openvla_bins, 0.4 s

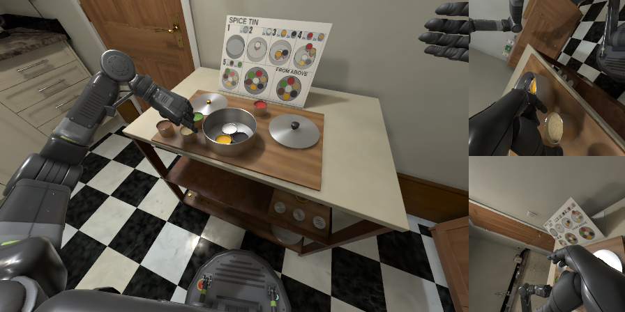R 323 -185 196, -99 -10 -5, 2 -60 80, 96, tips 15 -12 123, 21 106 124, 4 106 125, -13 107 122, -28 104 102. L -166 -100 535, 18 34 93, -88 -37 30, 42, tips 15 -7 125, 14 -86 125, 6 -44 74, -10 -40 66, -21 -39 60. Camera 429, -2 -61 -79

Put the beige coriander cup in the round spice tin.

128 128 128 128 128 128 255 128 128 128 128 128 128 128 128 128 128 128 128 128 128 128 129 134 135 128 128 128 91 128 124 128 129 133 128 128 128 129 127 128 128 128 128 128
